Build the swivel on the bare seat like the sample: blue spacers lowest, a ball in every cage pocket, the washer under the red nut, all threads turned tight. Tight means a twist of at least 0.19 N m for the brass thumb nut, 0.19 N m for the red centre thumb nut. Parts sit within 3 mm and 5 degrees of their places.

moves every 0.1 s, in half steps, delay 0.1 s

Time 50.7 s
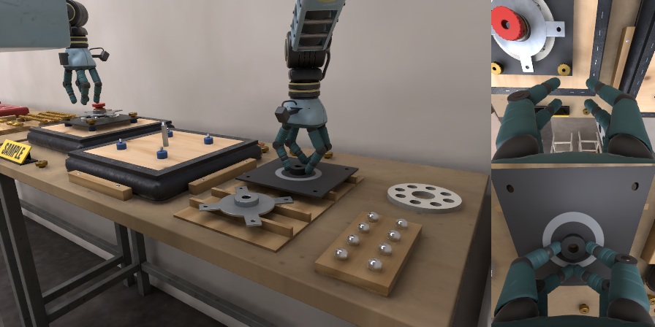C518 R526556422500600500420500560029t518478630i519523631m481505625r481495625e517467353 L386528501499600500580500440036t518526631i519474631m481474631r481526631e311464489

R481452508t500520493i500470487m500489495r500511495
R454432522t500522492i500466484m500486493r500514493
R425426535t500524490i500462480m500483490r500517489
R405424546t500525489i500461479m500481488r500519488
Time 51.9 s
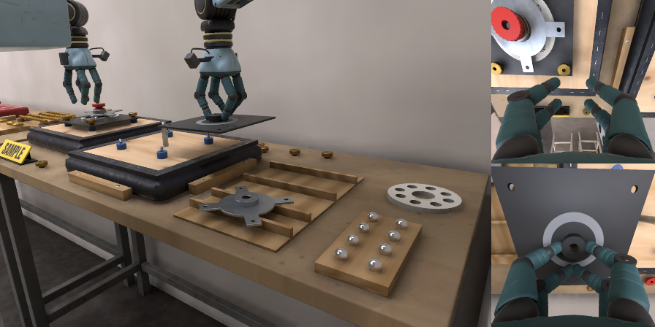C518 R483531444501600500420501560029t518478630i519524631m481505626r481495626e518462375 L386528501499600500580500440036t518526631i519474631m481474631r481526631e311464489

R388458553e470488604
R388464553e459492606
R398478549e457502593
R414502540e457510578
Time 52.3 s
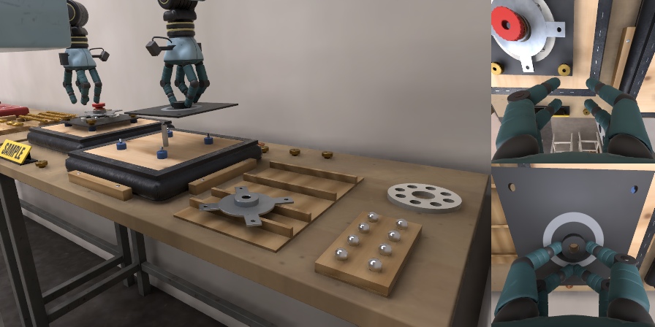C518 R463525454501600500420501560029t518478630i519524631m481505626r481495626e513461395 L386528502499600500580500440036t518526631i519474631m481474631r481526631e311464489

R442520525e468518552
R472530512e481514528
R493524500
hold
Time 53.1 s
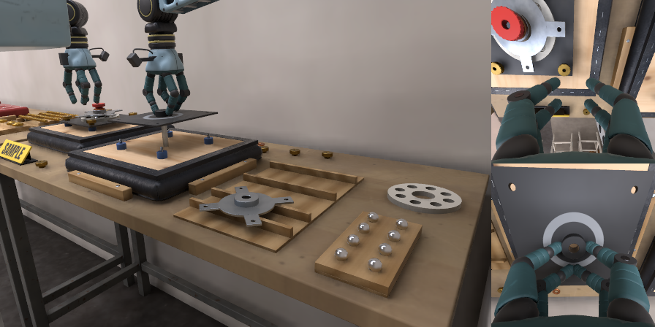C518 R453531459501600500420500560029t518478630i519524631m481505626r481495626e506464406 L386528502499600500580500440036t518526631i519474631m481474631r481526631e311464489

hold
hold
hold
R499492496
hold
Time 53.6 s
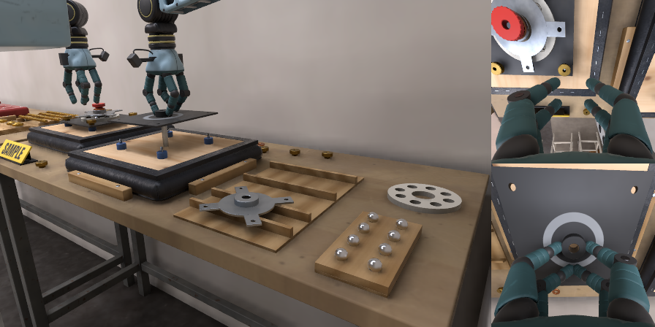C518 R453531459500600500420500560029t518478630i519524631m481505626r481495626e506464406 L386528502499600500580500440036t518526631i519474631m481474631r481526631e311464489

Rt500524490i500461478
hold
hold
hold
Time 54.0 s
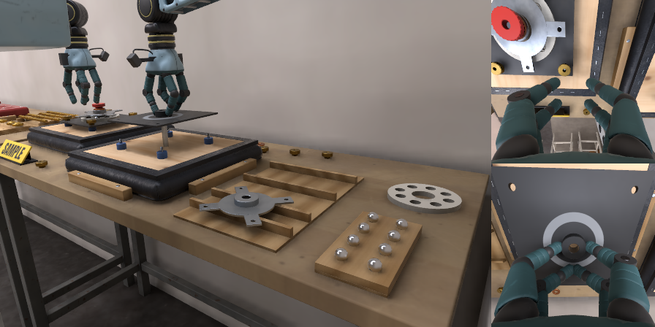C518 R453531459500600500420500560029t518478630i519524631m481505626r481495626e506464406 L386528502499600500580500440036t518526631i519474631m481474631r481526631e311464489

hold
R501492494
hold
R501492494
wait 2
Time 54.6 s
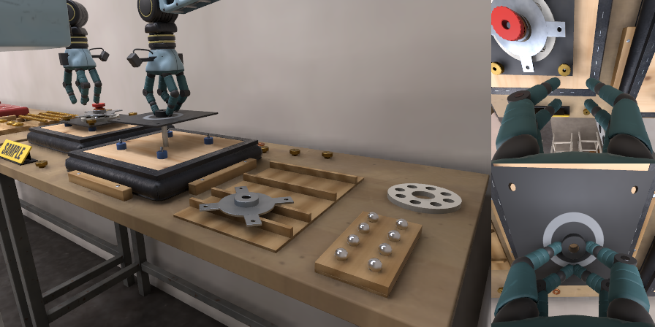C518 R453531459500600501420500560029t518478630i519524631m481505626r481495626e507464406 L386528502499600500580500440036t518526631i519474631m481474631r481526631e311464489

R499492496501494502500
R498492494502484506500
R499496491502482506500
R500500493501488504500
R499504496
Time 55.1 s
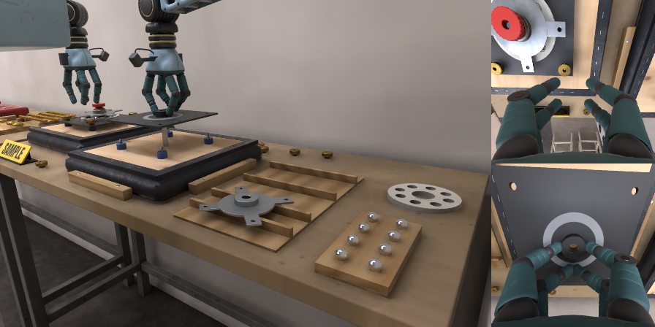C518 R453531459498600502416498555029t518478630i519523631m481505626r481495626e507464404 L386528502500600500580500440036t518526631i519474631m481474631r481526631e311464489

R501506497
R501506497
R499506496
R499506496
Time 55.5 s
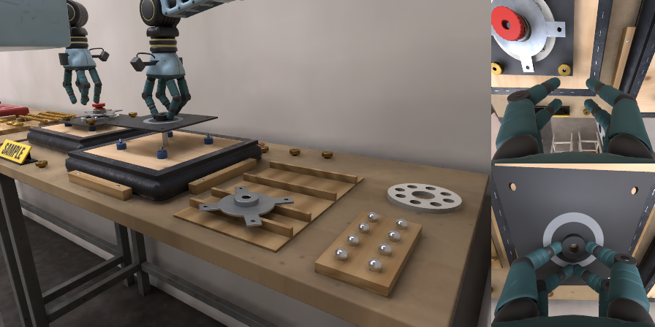C518 R453534458498600502415497553029t518478630i519523631m481505626r481495626e508465404 L386528502499600500580500440036t518526631i519474631m481474631r481526631e311464489

R499506496
R501504497
R501504497
R499506498
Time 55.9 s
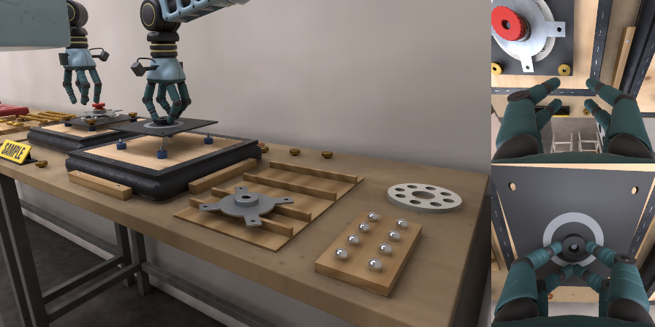C518 R453536458498600502415497553029t518478630i519523631m481505626r481495626e507466404 L386528502499600500580500440036t518526631i519474631m481474631r481526631e311464489

R498506497
R499506496
R499506496
R499506496
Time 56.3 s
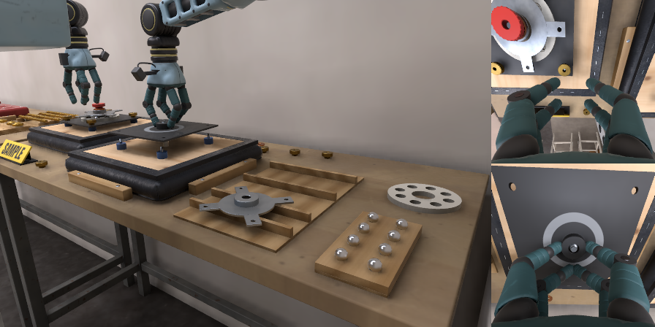C518 R453539458498600502415497553029t518478630i519523631m481505626r481495626e507468404 L386528502499600500580500440036t518526631i519474631m481474631r481526631e311464489

R501506497
R501506497
R501506497t500524491i500460477
R499506496
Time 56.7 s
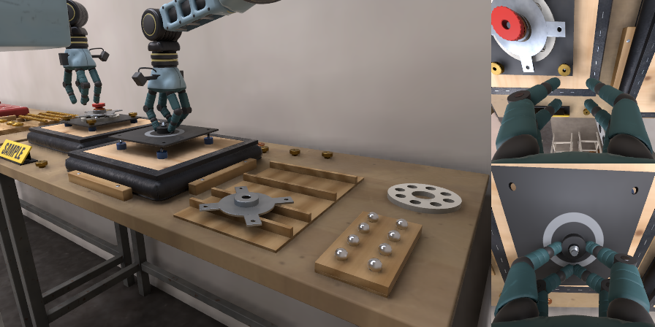C518 R453541458498600502415497553029t518478630i519523631m481505626r481495626e507469404 L386528502499600500580500440036t518526631i519474631m481474631r481526631e311464489

R499504496
R499508496
R501492497
hold
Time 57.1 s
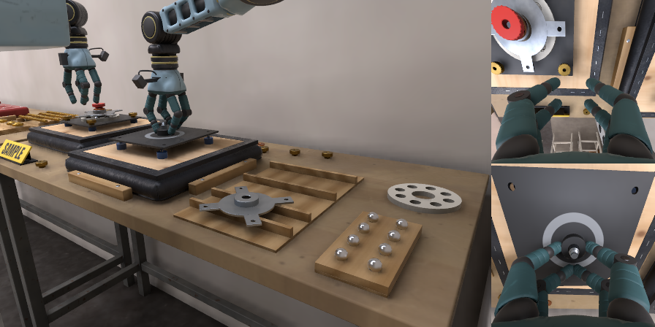C518 R453542458498600502415497553029t518478630i519523631m481505626r481495626e507470405 L385528501500600500580500440036t518526631i519474631m481474631r481526631e311464489

hold
R501494497
hold
hold
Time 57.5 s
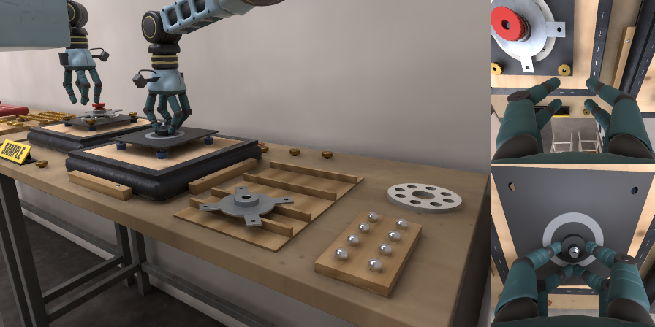C518 R453542458498600501415497553029t518478631i519523631m481505626r481495626e507470405 L386528502500600500580500440036t518526631i519474631m481474631r481526631e311464489

R499490496
R501486497
R501484497
hold
hold
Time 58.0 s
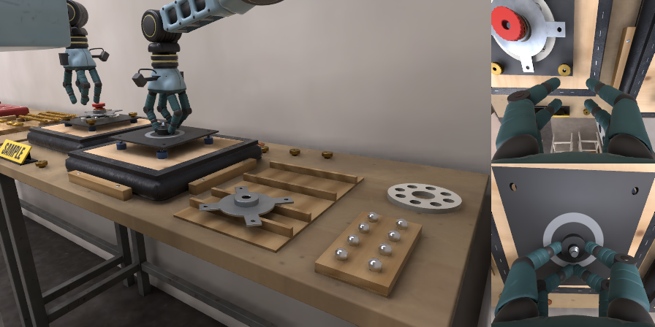C518 R453541458498600502415497553029t518478631i519523631m481505626r481495626e507469404 L386528502499600500580500440036t518526631i519474631m481474631r481526631e311464489

hold
hold
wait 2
R499494496498502501500
R499494496499508498500
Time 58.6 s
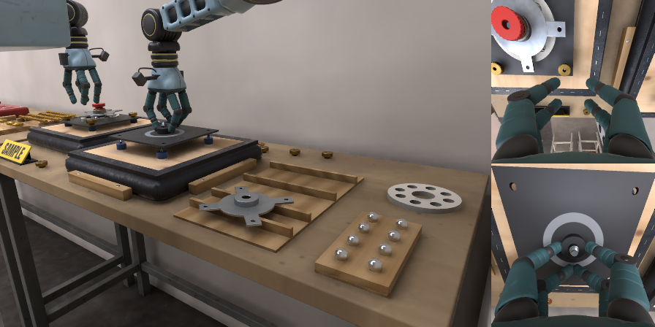C518 R453541458498600502415497553029t518478631i519523631m481505626r481495626e507469404 L386528502499600500580500440036t518526631i519474631m481474631r481526631e311464489

R499496496499510498500
R499500496
R499502496
R501504497
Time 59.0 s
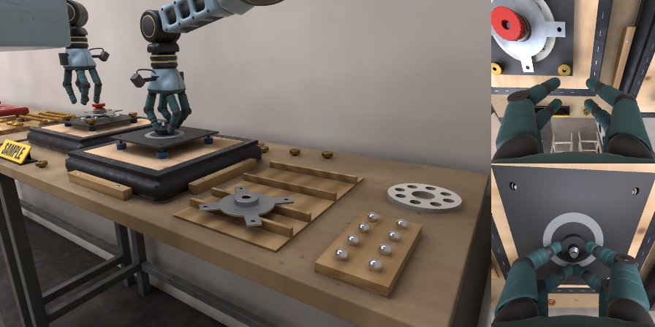C518 R453542458499600501418498557029t518478631i519523631m481505626r481495626e507469405 L386528502499600500580500440036t518526631i519474631m481474631r481526631e311464489

R501506497
R501506497
R499504496
R499500496
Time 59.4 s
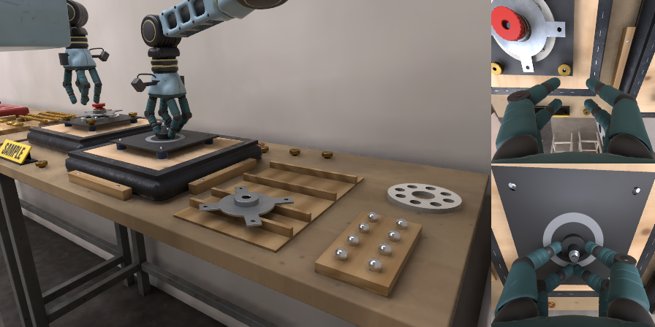C518 R453544458499600501418498557029t518478631i519523631m481505626r481495626e506471405 L386528502499600500580500440036t518526631i519474631m481474631r481526631e311464489

hold
hold
R501502497499500498500t500514495i500476490m500489494r500511494
R499500498498500497500t500501500i500498500m500499500r500501500
Rt500498500i500502500m500502500r500498500
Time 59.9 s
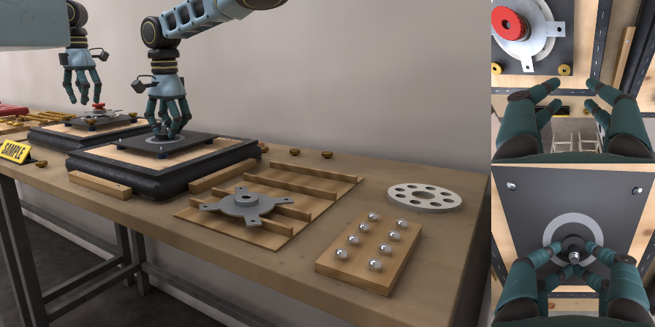C518 R453545458499600501418499557029t518477631i519523631m481506626r481495626e506471405 L385528501499600500580500440036t518526631i519474631m481474631r481526631e311464489

R501498497t500496500i500504500m500504500r500496500
R501482497t500493500i500508500m500513502r500486502
R502460496t500493500i500508500m500516504r500483504
R507426500500498500500t500497500i500503500m500516504r500483504
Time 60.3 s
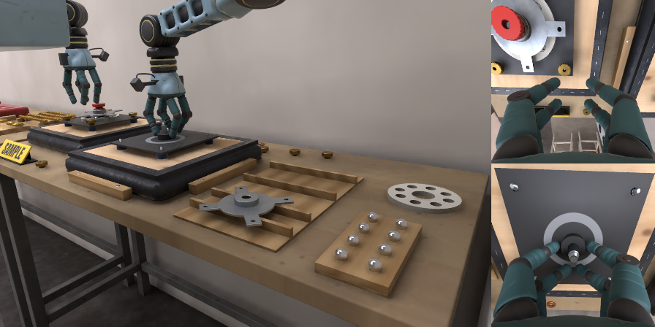C518 R453542458500600500418500557043t518470631i519530631m481516628r481484628e506470405 L385528502499600500580500440036t518526631i519474631m481474631r481526631e311464489

R518402505t500501500i500499500m500512503r500488503
R547400516500496500500t500502500i500498500e520446479
R579420526500494500500m500505501r500496501
R606466536500492500500
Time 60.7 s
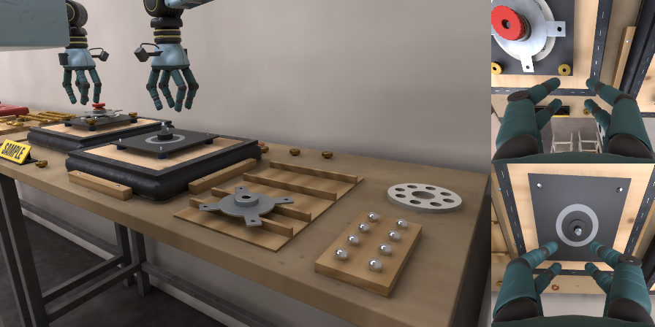C518 R458527460500600501417500555043t518471631i519530631m481527631r481473631e508463404 L385528501500600500580500440036t518526631i519474631m481474631r481526631e311464489

R619510542500492500500r500498500
R623546544500492500500
R622564542500492500500
R619572542501492497500
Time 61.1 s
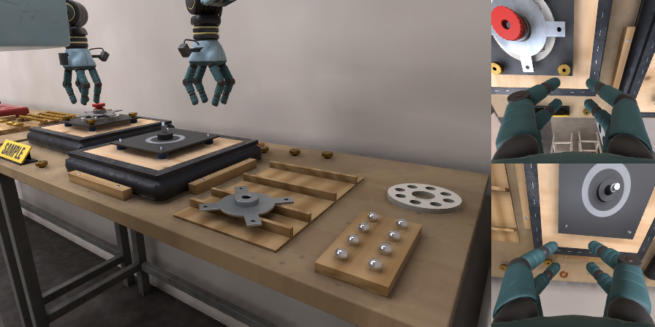C518 R479529468499600500414499551042t518471631i519529631m481529631r481471631e511462399 L386528501500600500580500440036t518526631i519474631m481474631r481526631e311464489

R616574541501492497500
R612578542501492497500e477532530
R604580542502494499500
R585578538503496498500
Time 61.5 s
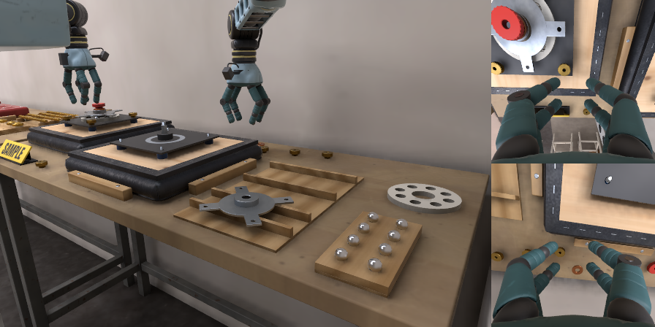C518 R500542476499600499412499547042t518471631i519529631m481529631r481471631e509469402 L386528501500600500580500440036t518526631i519474631m481474631r481526631e311464489

R562574533502496496500
R536562524502498496500
R517546517
R506526508
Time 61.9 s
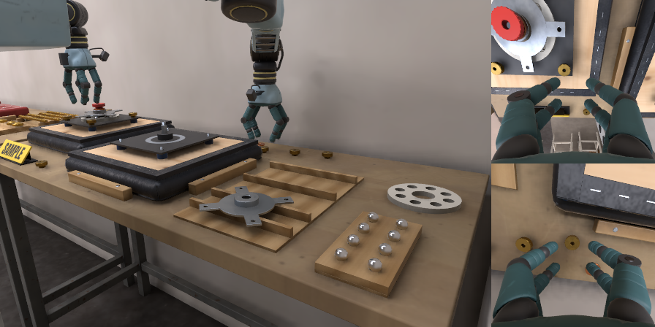C518 R511555483499600499411499545042t518471631i519529631m481529631r481471631e501476410 L386528502499600500580500440036t518526631i519474631m481474631r481526631e311464489

hold
hold
hold
hold
hold
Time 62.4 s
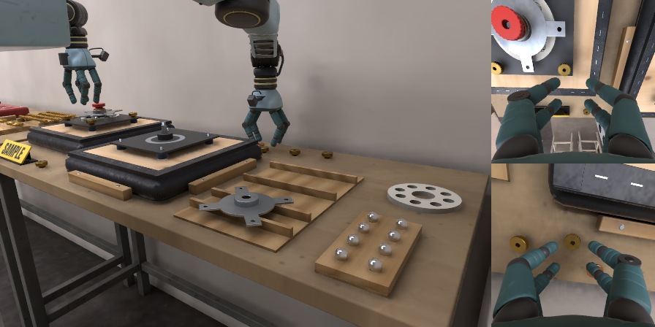C518 R511557484500600500411500545042t518471631i519529631m481529631r481471631e499478412 L386528501499600500580500440036t518526631i519474631m481474631r481526631e311464489

hold
R501510497
R499520496
R499522496
R501516497
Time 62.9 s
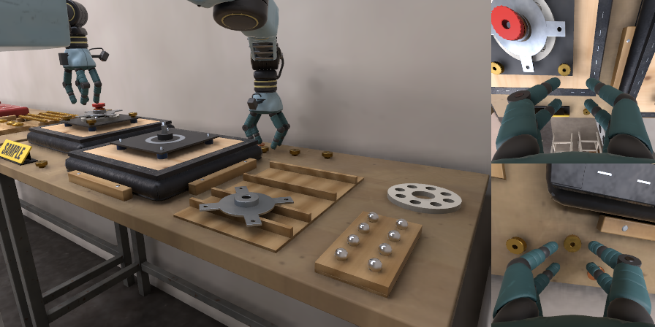C518 R511560483500600500411500545042t518471631i519529631m481529631r481471631e498479412 L385528501500600500580500440036t518526631i519474631m481474631r481526631e311464489

R501508497
hold
hold
hold
Rt500512500i500488500m500488500r500512500
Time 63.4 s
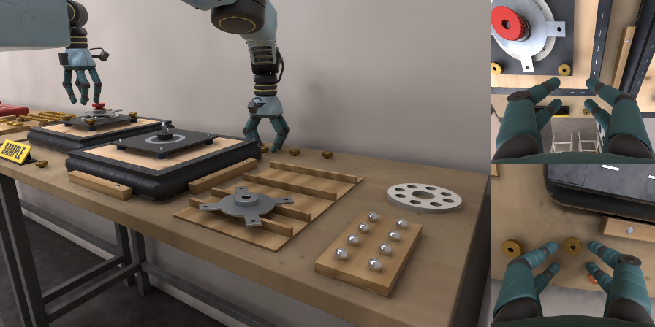C518 R511561483500600500411500545042t518471631i519529631m481529631r481471631e497480413 L385528501500600500580500440036t518526631i519474631m481474631r481526631e311464489

hold
Rt500513500i500487500m500488500r500512500
Rt500503499i500496499m500496499r500503499
Rt500506498i500491497m500492498r500507498
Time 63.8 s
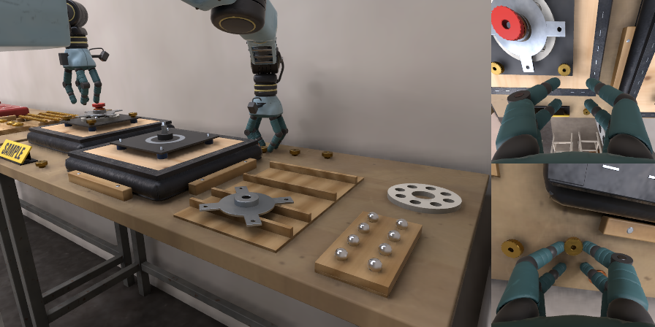C518 R511561483500600500411500545021t518482632i519519632m481517631r481482631e497480413 L385528501500600500580500440036t518526631i519474631m481474631r481526631e311464489

Rt500509496i500485494m500488495r500512495
Rt500511496i500483494m500486495r500514495
Rt500511496i500482493m500489495r500512495
R499488498
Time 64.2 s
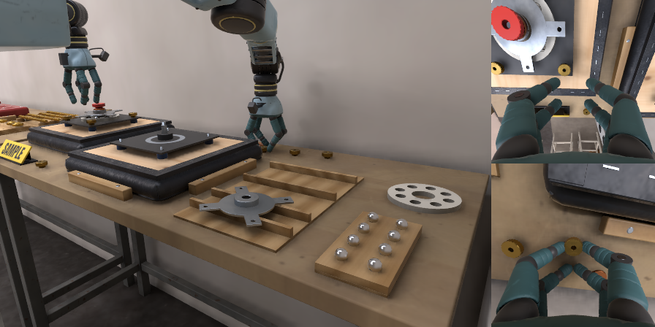C518 R511562483500600500411500545019t518483631i519518631m481507627r481493627e497480413 L386528501499600500580500440036t518526631i519474631m481474631r481526631e311464489

R498468497m500496498r500504498
R483442497502490499500
R458418495502474499500e534456482
R422412496500452500500e527450486
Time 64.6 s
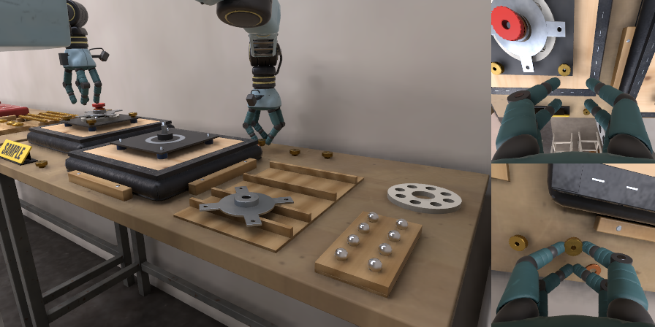C518 R510555484500600500409500542019t518483631i519518631m481506627r481493627e499477411 L386528502499600500580500440036t518526631i519474631m481474631r481526631e311464489

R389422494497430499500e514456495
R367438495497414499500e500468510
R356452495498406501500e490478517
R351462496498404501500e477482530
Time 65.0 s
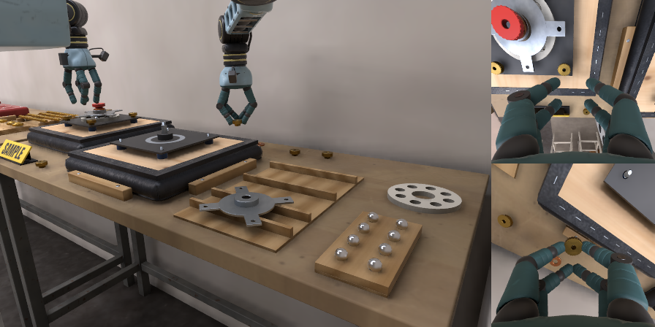C518 R490541483501600501400501499019t518483631i519518631m481506627r481493627e503469409 L385528501499600500580500440036t518526631i519474631m481474631r481526631e311464489

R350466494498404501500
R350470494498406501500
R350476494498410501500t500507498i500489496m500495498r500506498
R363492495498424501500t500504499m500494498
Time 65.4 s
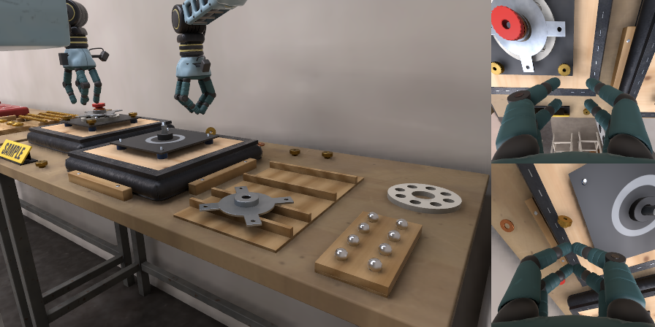C518 R459535483501600500422501437000t518492628i519505626m481506627r481493627e496466417 L385528501499600500580500440036t518526631i519474631m481474631r481526631e311464489

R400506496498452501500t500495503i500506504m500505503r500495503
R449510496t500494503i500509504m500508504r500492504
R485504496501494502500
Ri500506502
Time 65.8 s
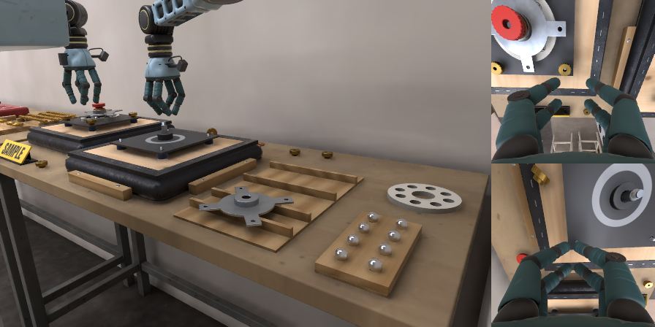C518 R446536483501600499437500422006t518488630i519510629m481510630r481489629e490467422 L385528502500600500580500440036t518526631i519474631m481474631r481526631e311464489

Rr500498501
hold
Rt500497500i500503500m500503500r500497500
Rt500487500i500512500m500512500r500488500
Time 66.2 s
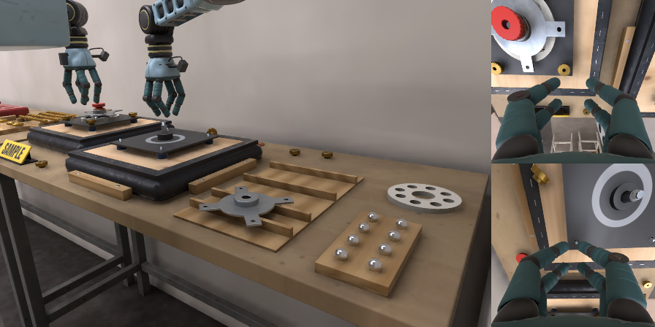C518 R446536483501600500438500422011t518486631i519514631m481514631r481486631e491467422 L386528501500600500580500440036t518526631i519474631m481474631r481526631e311464489

Rt500488500m500512500
hold
Ri500505500
hold
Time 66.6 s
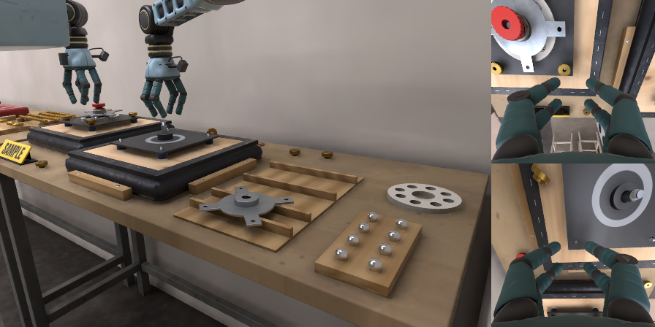C518 R446536483501600500438500422035t518474631i519525631m481526631r481475631e491467422 L386528501500600500580500440036t518526631i519474631m481474631r481526631e311464489

hold
R501488497
R502470496
R521458488494512495500
R548456474486530487500
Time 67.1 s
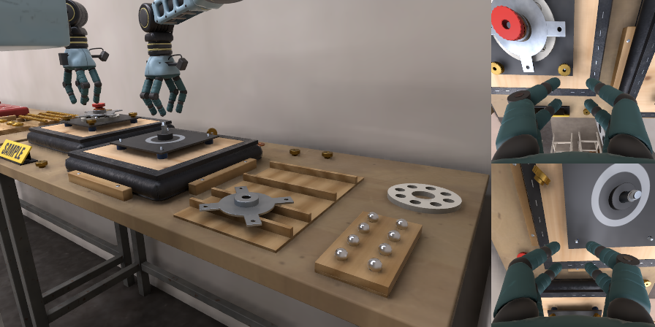C518 R446534483501600500438500422036t518474631i519526631m481526631r481474631e491466422 L385528502500600500580500440036t518526631i519474631m481474631r481526631e311464489

R578472461476552480500
R596490456468566476500
R605510454460574474500
R605522454458574478500e495510503
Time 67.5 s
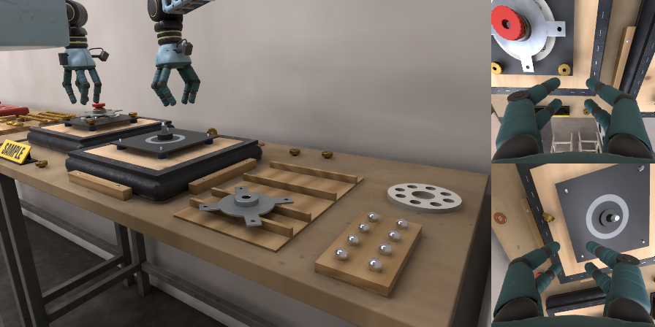C518 R458528477509599486419499442036t518474631i519526631m481526631r481474631e494463420 L385528501500600500580500440036t518526631i519474631m481474631r481526631e311464489

R589536463464564483500
R566550476473546489500
R539552490484526494500
R518544497
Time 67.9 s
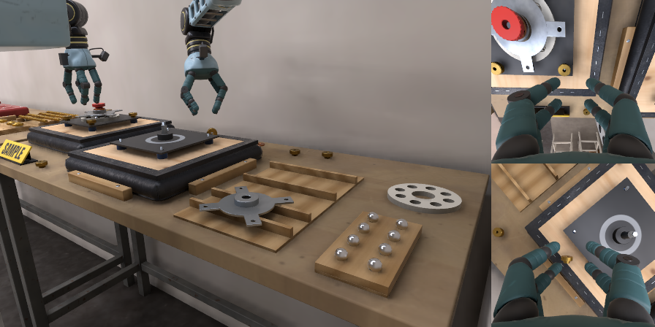C518 R475534470508592461402500479036t518474631i519526631m481526631r481474631e492466420 L386528502500600500580500440036t518526631i519474631m481474631r481526631e311464489

R506528501
hold
hold
hold
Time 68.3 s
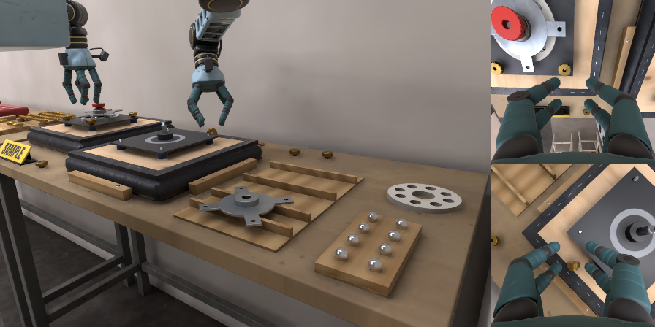C518 R477540470508590457401500483036t518474631i519526631m481526631r481474631e490470422 L385528501500600500580500440036t518526631i519474631m481474631r481526631e311464489

hold
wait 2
R501516497500502500500
R501532497
R501536497
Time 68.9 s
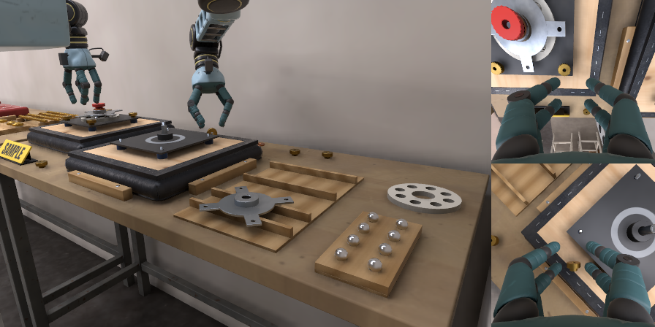C518 R477542470507590457401500483036t518474631i519526631m481526631r481474631e489471422 L385528501500600500580500440036t518526631i519474631m481474631r481526631e311464489

R501526497
hold
R499504496
hold
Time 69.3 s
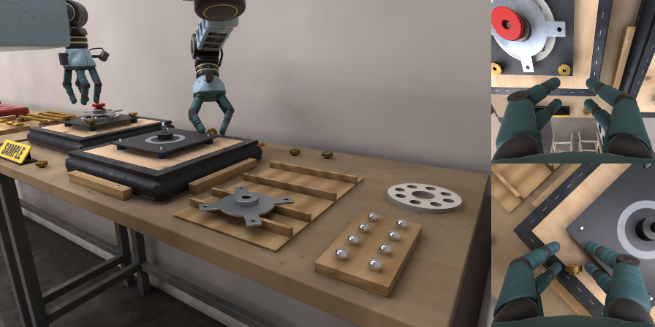C518 R477547471507590457401500484036t518474631i519526631m481526631r481474631e488473422 L385528502500600500580500440036t518526631i519474631m481474631r481526631e311464489

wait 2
Rt500511500i500489500m500488500r500512500
hold
Rt500508500i500492500m500492500r500508500
Rt500502499i500496499m500495498r500505498
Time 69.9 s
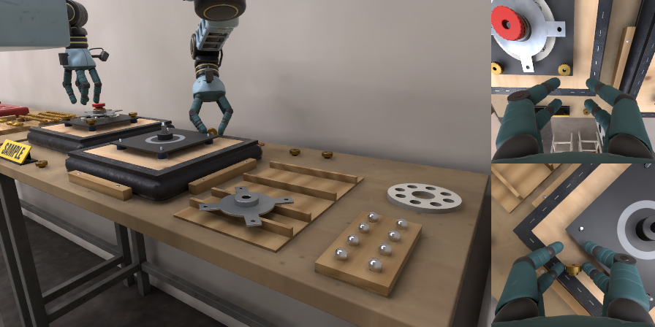C518 R477547470507590457401500484022t518481631i519520631m481519631r481481631e488474422 L385528501500600500580500440036t518526631i519474631m481474631r481526631e311464489

Rt500503498i500493497m500490496r500510496
Rt500507496i500487494m500484493r500515493
Rr500515494
Rt500504498i500493497
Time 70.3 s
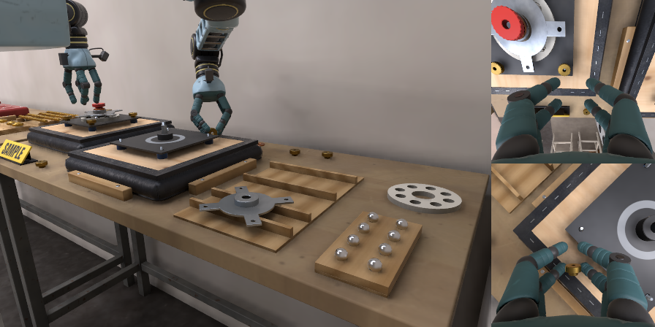C518 R477547470507590457401500484009t518486629i519512629m481518631r481482631e488474422 L385528501500600500580500440036t518526631i519474631m481474631r481526631e311464489

Rt500501500
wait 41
R499488496500502500500
R499468496501504502500
R496454491501520502500
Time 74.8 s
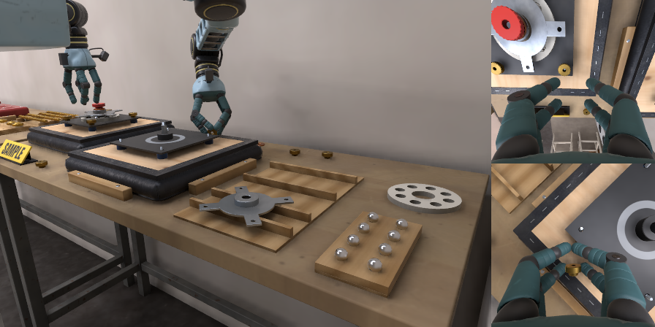C518 R477546470507590457401500484000t518490628i519505626m481518631r481483630e488473422 L385528501500600500580500440036t518526631i519474631m481474631r481526631e311464489

R489448484501544502500e529476485
R483452475500568500500e538480474
R479462470498582501500e544490465
R477472467498588501500e549502454
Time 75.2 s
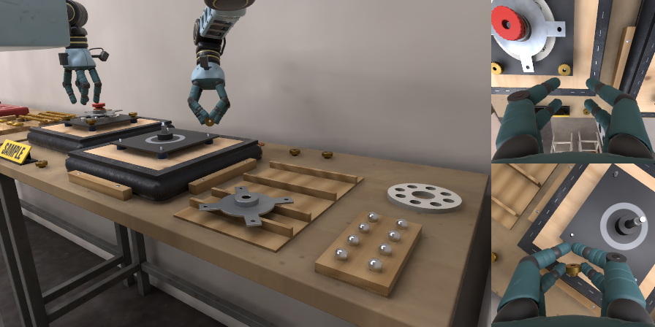C518 R475538468497590457400500507000t518490628i519505626m481518631r481483630e494469419 L385528501500600500580500440036t518526631i519474631m481474631r481526631e311464489

R476480465498590501500e552506445
R475484464498592504500e555504435
R475488464496592505500
R479492466490588514500
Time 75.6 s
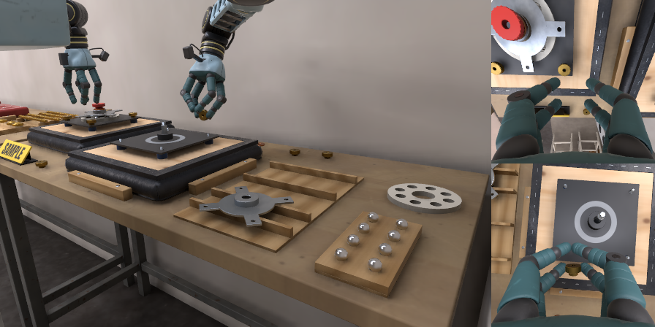C518 R470534463474590465419500559000t518490628i519505626m481518631r481483630e503469409 L385528501500600500580500440036t518526631i519474631m481474631r481526631e311464489

R484492470481582528500
R490494475478576545500
R496496476478568556500
R500498476483564563500e519546421
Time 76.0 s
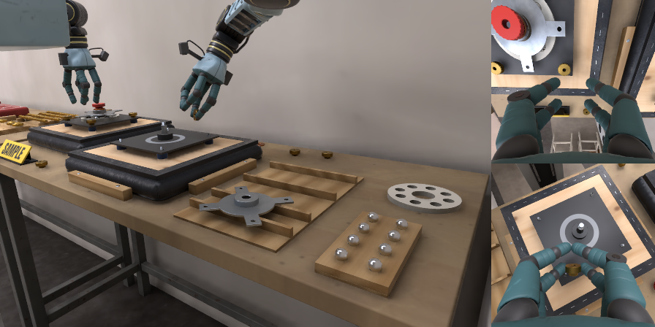C518 R466532458447581478460499592000t518490628i519505626m481518631r481483630e510473396 L385528501500600500580500440036t518526631i519474631m481474631r481526631e311464489

R501498473488560567500e514546415
R502500472495560569500e508546407
R500504468502560569500
R499506467508562565500
